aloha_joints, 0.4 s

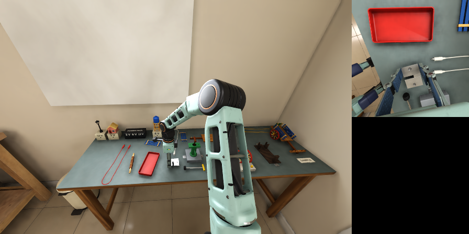R joints 16 38 31 105 -27 44 -54, 511 69 36, 1 0 -100, 99 -12 0, 53. Torso joints 307. Base. Camera 9 119 667, 84 -16 -51, -18 -98 0
[0.273, 0.666, 0.536, 1.835, -0.468, 0.763, -0.936, 0.38, 0.307, 0.000, 0.000, 0.000]

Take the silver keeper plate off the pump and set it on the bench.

[0.259, 0.691, 0.515, 1.841, -0.484, 0.729, -0.918, 0.51, 0.307, 0.000, 0.000, 0.000]
